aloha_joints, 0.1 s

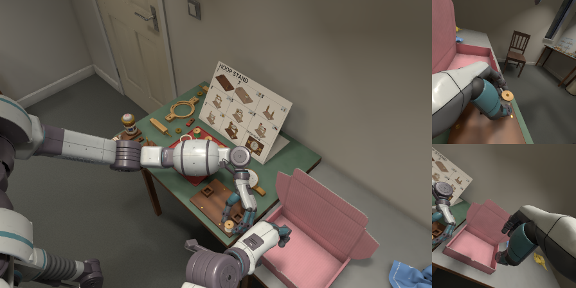R joints 69 78 -49 126 52 -48 34, 666 -324 323, 34 3 -94, 88 34 33, 56, tips 21 20 153, 30 96 155, 6 96 154. L joints 59 10 -35 64 85 -87 -25, 670 -83 38, -65 -30 -70, -39 92 -3, 38, tips 21 -27 153, 34 -86 155, 10 -85 154. Torso joints 508. Base. Camera 430 -628 1164, 22 62 -75, 93 -36 -3
[1.031, 0.167, -0.606, 1.110, 1.489, -1.526, -0.440, 0.32, 0.021, -0.027, 0.153, 0.034, -0.086, 0.155, 0.010, -0.085, 0.154, 1.201, 1.362, -0.851, 2.199, 0.902, -0.839, 0.598, 0.47, 0.021, 0.020, 0.153, 0.030, 0.096, 0.155, 0.006, 0.096, 0.154, 0.508, 0.000, 0.000, 0.000]

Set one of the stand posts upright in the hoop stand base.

[1.032, 0.167, -0.606, 1.110, 1.489, -1.526, -0.440, 0.37, 0.021, -0.026, 0.153, 0.034, -0.090, 0.155, 0.009, -0.091, 0.154, 1.202, 1.362, -0.851, 2.199, 0.902, -0.839, 0.598, 0.47, 0.022, 0.020, 0.153, 0.030, 0.096, 0.155, 0.006, 0.096, 0.154, 0.508, 0.000, 0.000, 0.000]
